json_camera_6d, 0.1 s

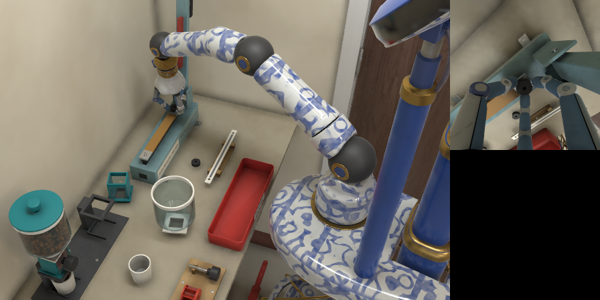R -158 -138 1743, 6 61 79, 100 -6 -3, 27, tips 0 -22 146, 18 11 147, -18 11 147. Base. Camera 2022, -1 -71 -71
{"arm": {"position": [-0.158, -0.138, 1.743], "rotation": [-0.030, -0.790, 0.612, 0.998, -0.058, -0.027], "gripper": 0.027, "thumb": [0.000, -0.022, 0.146], "index": [0.018, 0.011, 0.147], "middle": [-0.018, 0.011, 0.147]}, "base": [0.000, 0.000, 0.000]}

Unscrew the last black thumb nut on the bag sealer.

{"arm": {"position": [-0.158, -0.138, 1.743], "rotation": [-0.139, -0.780, 0.610, 0.989, -0.144, 0.041], "gripper": 0.010, "thumb": [0.000, -0.020, 0.146], "index": [0.014, 0.008, 0.147], "middle": [-0.017, 0.010, 0.146]}, "base": [0.000, 0.000, 0.000]}
